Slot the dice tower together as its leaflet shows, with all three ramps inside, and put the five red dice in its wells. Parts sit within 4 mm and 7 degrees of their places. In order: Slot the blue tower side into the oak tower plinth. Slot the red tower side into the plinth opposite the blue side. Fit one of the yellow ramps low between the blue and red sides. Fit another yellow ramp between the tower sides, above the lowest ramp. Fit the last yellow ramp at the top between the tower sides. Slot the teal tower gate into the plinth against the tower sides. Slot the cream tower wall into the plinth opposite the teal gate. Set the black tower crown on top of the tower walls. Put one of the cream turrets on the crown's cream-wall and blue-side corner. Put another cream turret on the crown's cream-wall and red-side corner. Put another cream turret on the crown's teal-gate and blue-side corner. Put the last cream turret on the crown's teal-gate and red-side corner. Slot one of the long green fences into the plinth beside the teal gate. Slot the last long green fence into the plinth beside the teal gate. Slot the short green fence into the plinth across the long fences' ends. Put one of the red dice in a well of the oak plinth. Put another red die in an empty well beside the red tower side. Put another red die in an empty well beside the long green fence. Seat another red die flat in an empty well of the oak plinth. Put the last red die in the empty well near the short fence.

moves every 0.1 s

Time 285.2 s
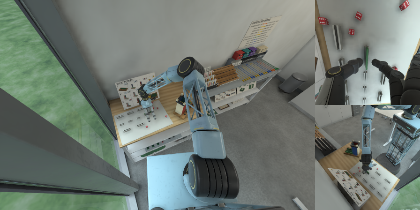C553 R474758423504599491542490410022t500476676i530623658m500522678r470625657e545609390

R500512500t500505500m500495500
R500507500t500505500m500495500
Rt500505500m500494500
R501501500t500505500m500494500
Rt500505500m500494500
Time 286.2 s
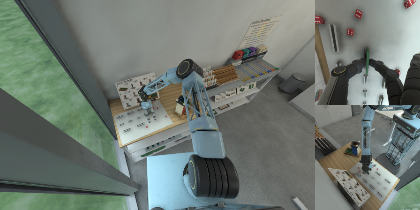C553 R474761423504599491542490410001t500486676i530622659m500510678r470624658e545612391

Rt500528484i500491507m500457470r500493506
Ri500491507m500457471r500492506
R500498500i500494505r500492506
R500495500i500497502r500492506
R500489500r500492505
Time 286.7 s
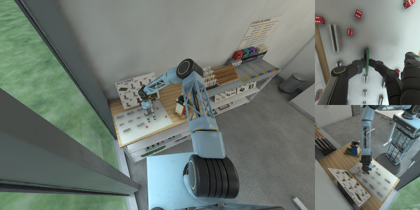C553 R474760423504599491542490410000t500488675i530609669m500510678r470612667e545611391

R500484500i500498501r500492505
R500482500i500497502r500494504
R500483500i500497502r500493504
R500489500i500497502r500495502
R500494500i500499501r500498501
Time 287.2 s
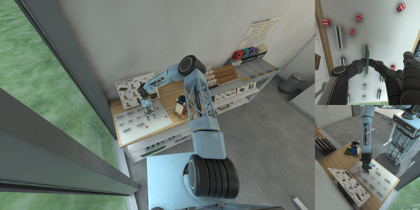C553 R474753423504600491542490410000t500488675i530606672m500510678r470601674e546605390

Rr500498501
Rr500496502
Ri500502499r500497501
hold
Rr500498501
R502496502500498500500
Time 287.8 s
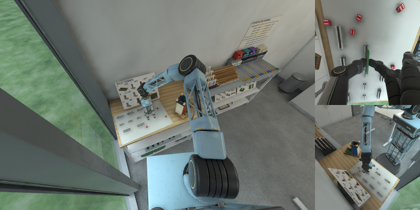C553 R474753423504599491542490410000t500488675i530606671m500510678r470597675e546605390

R505490506500493500500
R513484514500487500500
R523482524500482500500
R533483534499478500500
R542486541499476500500
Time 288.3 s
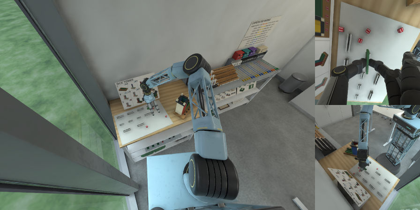C553 R482745432506599492562490422000t500488675i530606671m500510678r470595676e554604389

R549489545500475500500
R552490545500475500500
R554492542500475500500
R555493540500475500500
R558493537501474500500
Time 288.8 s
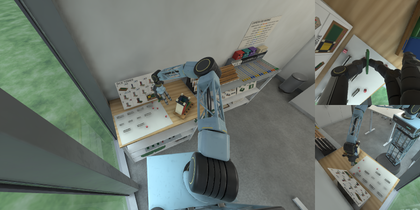C553 R508741454509599494589490457000t500488675i530606671m500510678r470595676e570609388

R560493533501474499500
R562494527501473499500
R564495523501473500500
R567496516500472500500
R569497510500471500500
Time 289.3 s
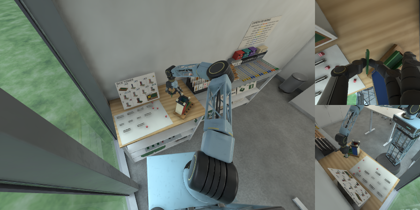C553 R540738468510599500599490502000t500488675i530606671m500510678r470595676e588611384

R568500503500470500500
R568504497501469500500
R566510492501469499500
R562517489500468499500
R551524489500470500500
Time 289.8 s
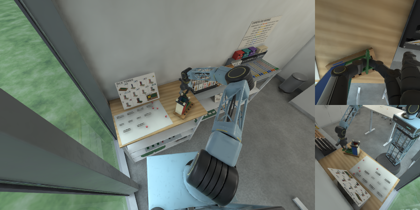C553 R573741467509599506584489554000t500488675i530606671m500510678r470595676e610613373

R537528491500474500500
R522526494500480500500
R509519497500487500500
R502512499500493500500
R501506499501497499500
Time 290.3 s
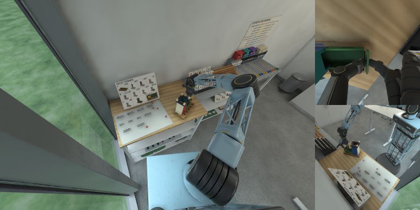C553 R584752464506599508563490577000t500488675i530606671m500510678r470595676e619621369

hold
hold
R499499501500500500500
hold
R500500500
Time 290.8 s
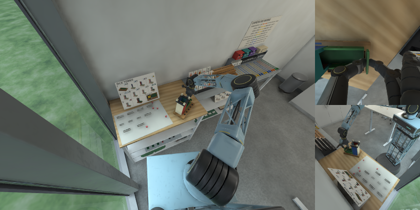C553 R584753464507599509562489578000t500488675i530606671m500510678r470595676e618621369

hold
hold
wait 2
R498501499
R498503497
R498504497
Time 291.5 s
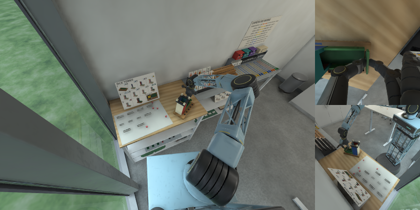C553 R583754463507599509562489578000t500488675i530606671m500510678r470595676e618621369

R499504499
R499504500
R499505500
R500505500
R500506500
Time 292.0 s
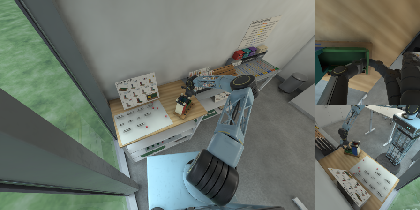C553 R583756463507599509562489578000t500488675i530606671m500510678r470595676e618622369

R500506500
R500506500
R500505500
R500506499
R500506500
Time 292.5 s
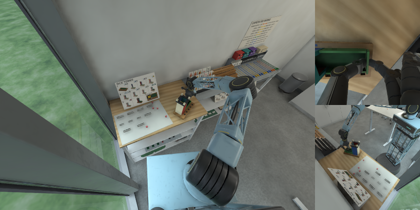C553 R583759463507599509562489578000t500488675i530606671m500510678r470595676e618624370

R500506500
R499505500
hold
hold
Rt500520490m500466480
Rt500507497i500501500m500487495
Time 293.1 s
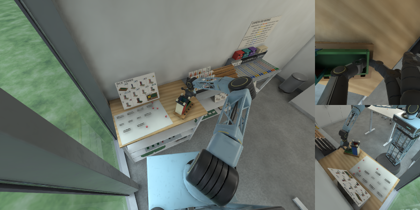C553 R583761463507599509562489578000t500488675i530606671m500510678r470595676e617625370

Rt500499500m500500501
Rm500501500
Ri500500501
Rt500499500i500498502m500500499
Rt500497500i500499501m500501499
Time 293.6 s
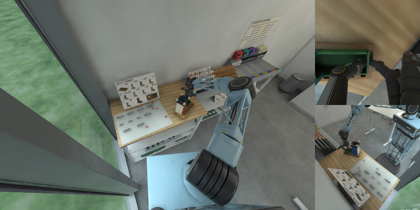C553 R583761463507599509562489578003t500486675i530605673m500513678r470595676e617626370

Rt500493500i500507495m500506499r500510495
Rt500491501i500513491m500507499r500517490
Rt500490502i500509493m500505500r500517490
R500499499t500490502i500514489r500515490
R500491499t500491502r500514490
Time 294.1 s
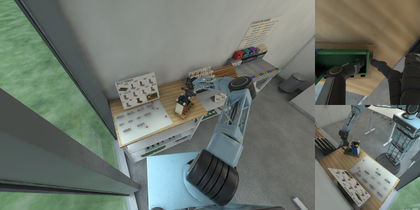C553 R583760463507599509562489578018t500478675i530615665m500519678r470616665e617625370

R500482499t500492502r500510492
R500478500t500500501i500505496r500506494
R500480500t500505500i500505496r500503497
R500489501r500503497
Rr500503497
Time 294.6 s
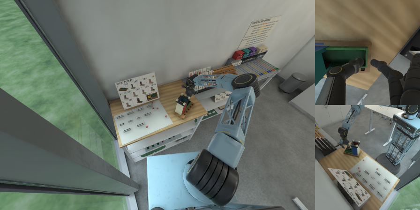C553 R583752463507599509562489578018t500478676i530623659m500519678r470621660e619619369

R500500500t500502500
hold
Rt500501500r500503497
R500497500500502500500t500496500m500504501
R499494500499507500500t500493500m500508501r500503497
R494489500499513500500t500489500m500511500r500503497
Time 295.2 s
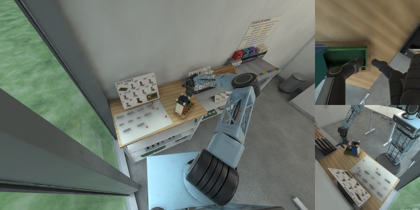C553 R583751463507599508566489574026t500475676i530623659m500524678r470618663e618619369

R488484500499520499500r500506494
R481477501498526499500r500507494
R474471502498532499500
R470466503497535499500r500504497
R466465503497536499500r500503497
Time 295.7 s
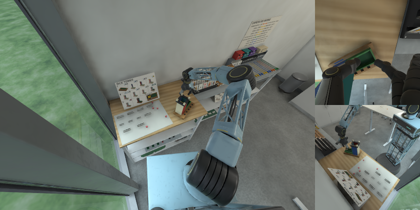C553 R572738463511599500594490532039t500468676i530623659m500530678r470623658e609610374

R465464503497536500500
R464465503497537500500
R464466503497537501500e472482510
R462468503496536501500e473486509
R462471503497536502500e476488508
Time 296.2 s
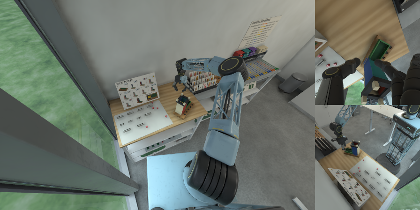C553 R553721465506599489595491469039t500468676i530623659m500530678r470625657e596601378

R461475503497536502500e478492507
R461481503498536502500
R459487502498536502500
R458497501498536503500
R457505500498536503500
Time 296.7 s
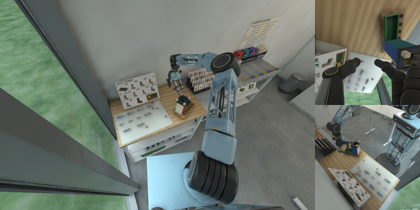C553 R532714466494599485558491419039t500468676i530623659m500530678r470625656e586598382

R458514499499537503500
R458521498500537503500
R459527497500536503500
R460532496501536504500
R461536496501536503500
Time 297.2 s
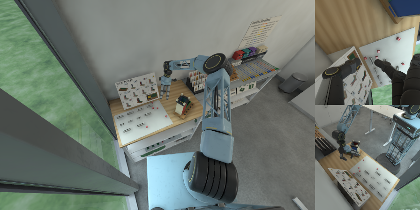C553 R511727464482598492497492400039t500468676i530623659m500530678r470625656e578601384

R462539495502536503500e478503506
R463541495502536503500e471501506
R464542495503537503500
R467541495503536502500
R469538494503533502500
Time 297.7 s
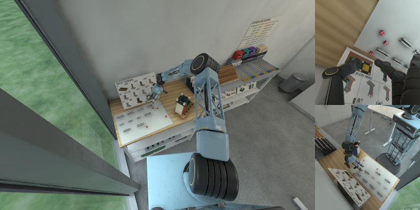C553 R493747462478597508439493421039t500468676i530623659m500530678r470625656e562602388

R474533495503529502500
R481526497502524501500e461501502
R488519498502518500500e472504502
R492514499502511500500e481502500
R496509498501505500500
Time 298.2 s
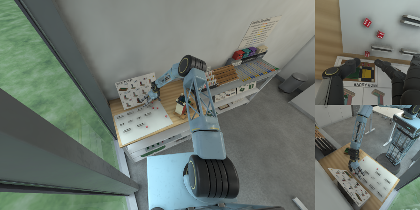C553 R485759461481597517416493446039t500468676i530623659m500530678r470625656e546604389

R498504499
R500502500
hold
hold
hold
hold
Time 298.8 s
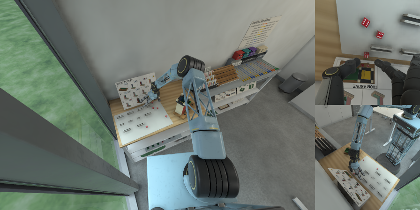C553 R485759461481597517416493446039t500468676i530623659m500530678r470625656e544605389

hold
R500505501500501500500t500504500m500497500
R500510501t500508500m500493500
R501515501t500511500m500490500
R501515501500501499500t500512500m500489500
R500511501t500502500m500498500r500499501
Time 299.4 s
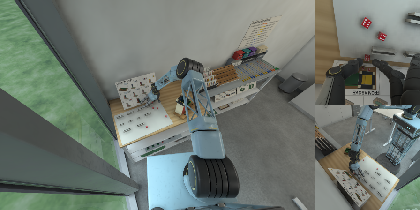C553 R485764462482597517415494447021t500477676i530623659m500521678r470625656e543609390

R499507500500500500500t500505498i500499500m500494498r500495504
Rt500503500i500502498m500498500r500500501
Rt500504500m500496500
Rt500500501m500501501
Rt500501499i500503497m500497499r500500501
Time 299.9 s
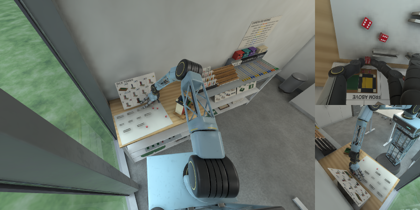C553 R485766462482597517415494447014t500481676i530621660m500518678r470624657e543610390

Rt500502499i500498501m500495498r500494505
Rt500504499i500496503m500493498r500493506
Rt500504499i500496503r500493506
Ri500499501m500495499r500498501
Ri500501499
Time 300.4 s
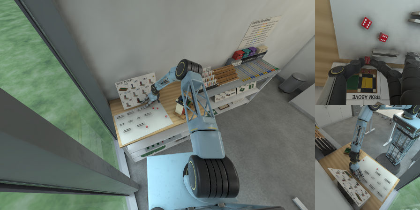C553 R485766462482597517415494447012t500481676i530612667m500517678r470614666e543610390

Rr500499500
R500499500i500501499m500495498
R500497500i500497502
R500492500
R500487500
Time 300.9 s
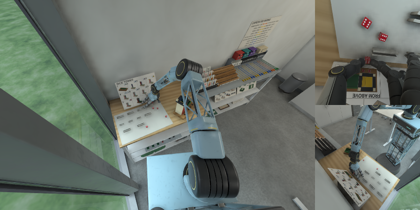C553 R485765462482597517415494447012t500481676i530612667m500517678r470608670e543609390

R500485500i500497502
R500486500
R500491500
R500495500
hold
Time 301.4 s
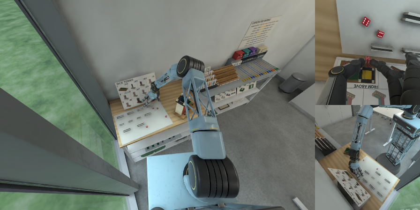C553 R485759462482597517415494447012t500481676i530609669m500517678r470608670e544605390

hold
hold
R501491500500499500500
R502481500501498500500
R504466501501497500500
R507456502501496500500
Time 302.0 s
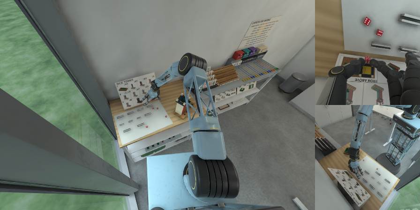C553 R486752462482597518416494445012t500481676i530609669m500517678r470608670e546599388

R512445503502495500500
R518439504502495500500
R525436503502494501500
R531438502501494501500e539461481
R536442500501494501500e541463478
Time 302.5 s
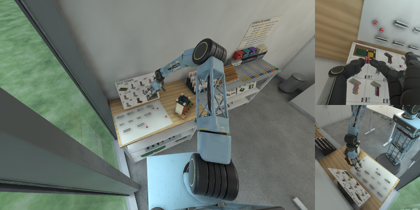C553 R496723463479596520422496438012t500481676i530609669m500517678r470608670e561579381

R539444497501494501500e543465476
R544448493502494501500e549469473
R549451490502494501500
R553458485501493501500
R555463482501493501500
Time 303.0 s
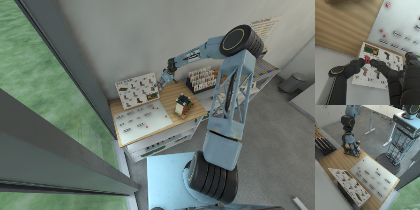C553 R517697459476595521429498429012t500481676i530609669m500517678r470608670e583562366

R557471479501494501500
R558477476502494501500
R558486472502494501500
R558493470502493501500
R558503467501493501500
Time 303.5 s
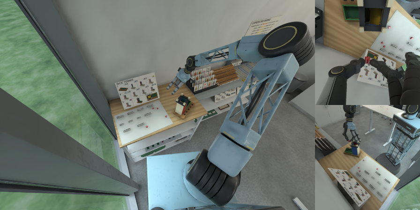C553 R546687447473594522437501422012t500481676i530609669m500517678r470608670e608555348

R557512466501493502500
R554523465501494502500
R550532465501495501500
R542542468
R535550472e524522492
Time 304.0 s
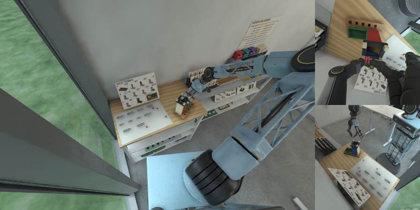C553 R572699430469593522445502417012t500481676i530609669m500517678r470608670e630562333

R526557478e517527504
R520562483e513531511
R511566490500500500500e507536521
R505567496
R497565502
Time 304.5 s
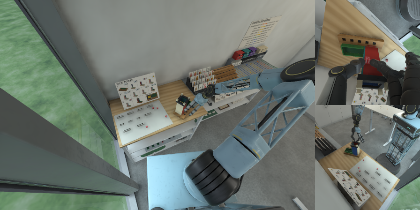C553 R580731422468592522445501416012t500481676i530609669m500517678r470608670e637580339

R493561505
R490551508
R490541509
R492527508
R494517506
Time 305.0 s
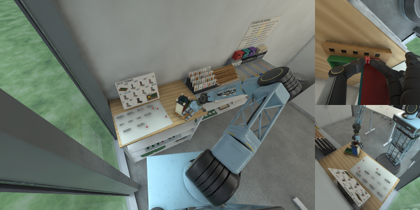C553 R576755425468592521445501416012t500481676i530609669m500517678r470608670e633598352

R497508504
hold
hold
R500500500
hold
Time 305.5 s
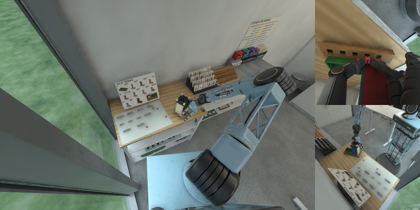C553 R576757427469593522445501416012t500481676i530609669m500517678r470608670e632599354

hold
hold
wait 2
R499503501
R498506501
R499507501
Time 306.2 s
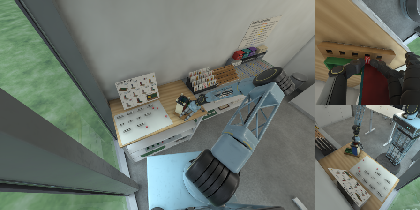C553 R575759427469593522445501416012t500481676i530609669m500517678r470608670e631600355

R500505501
hold
R500501500
R500501499
R500501498
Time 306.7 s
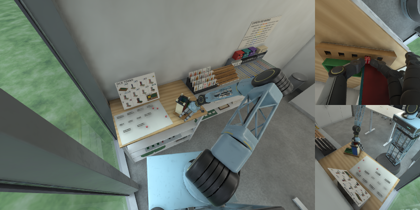C553 R575760427469593522445501416012t500481676i530609669m500517678r470608670e631601355

hold
hold
hold
R500501500
hold
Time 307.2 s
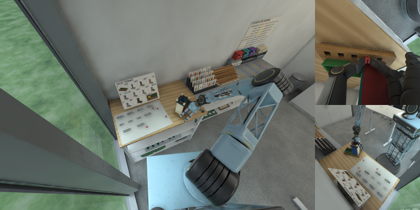C553 R576760427469593522445501416012t500481676i530609669m500517678r470608670e631601355

hold
hold
R500501499
hold
hold
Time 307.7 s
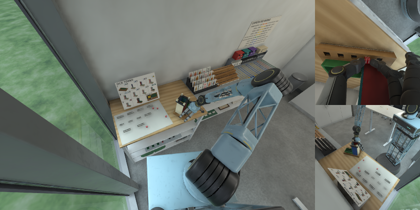C553 R576761427469593522445501417012t500481676i530609669m500517678r470608670e631601355

hold
hold
Rt500502499m500498499r500503498
Rt500499500m500500501r500501500
Rm500501500
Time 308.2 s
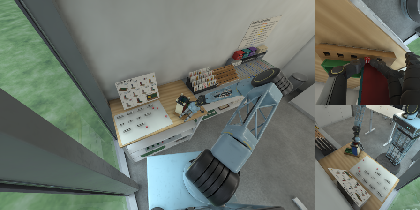C553 R576761427469593522445501416012t500481676i530609669m500517678r470608671e631601355

Rm500501500
Rt500498500m500501499r500499501
Rm500502500r500501500
Rt500496500m500503500
Rm500502500
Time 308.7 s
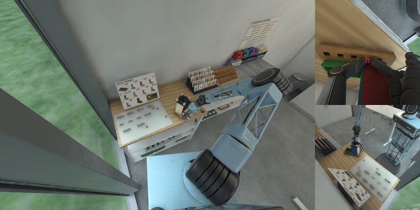C553 R576761426469593522445501416016t500479675i530609669m500519678r470608670e631601355

R500496500t500496500
R500489500r500501499
R500484501t500499500i500505496r500507495
R499484500i500510493r500512491
R499489500t500501500i500512491m500501500r500510493
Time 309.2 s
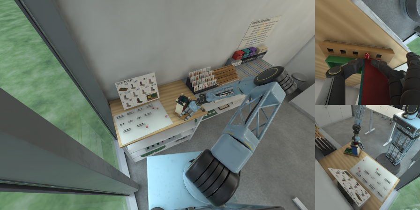C553 R576756427469593522445501417020t500476676i530614666m500520677r470609669e631598354

Ri500510492r500513489
R500499500r500510492
Ri500504496r500509492
Ri500505496r500508493
R500499499t500497500m500503500r500505496
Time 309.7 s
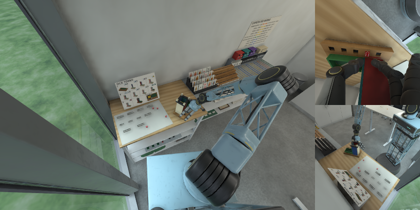C553 R576755427469593522445501416020t500477675i530621660m500521678r470621661e632597353

R501492497t500494500m500506500r500505496
R503484494t500491500i500501499m500509500r500502498
R507472487
R509464481500498500500r500501499
R508460479499489499500r500503497e520477466
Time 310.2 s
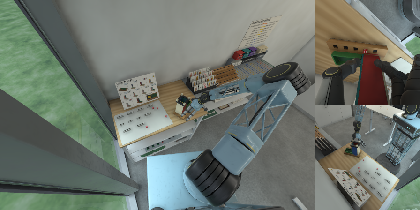C553 R578745422469593522446502416038t500469676i530625657m500530678r470622659e634588347

R506461479499478499500e529493461
R504462481498469499500e531505463
R502463482498464499500
R497464484498462498500
R493465486498462498500
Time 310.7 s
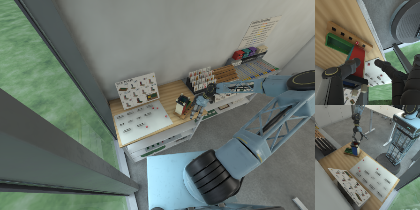C553 R579725412466594503493501400039t500468676i530625657m500530678r470622659e645586331

R489466488498462498500
R486467490499462498500
R481469492499462497500
R476471494499462497500
R471475497500462497500
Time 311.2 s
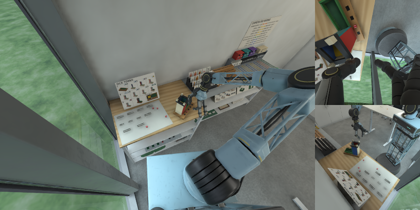C553 R572709406476595483555499417039t500468676i530625657m500530678r470622659e642583334

R469480500500462498500
R466485503501463498500
R464489505501463498500
R462494507501463498500
R462498508502463498500
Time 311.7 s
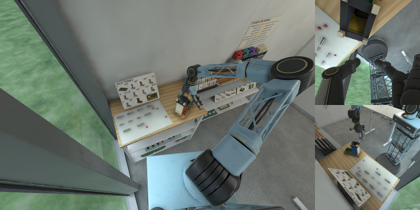C553 R556702407494597475595498468039t500468676i530625657m500530678r470622659e630583349

R462504510502463498500
R463508510503463499500
R464513510503463499500
R466516510503463500500
R468520510503463500500
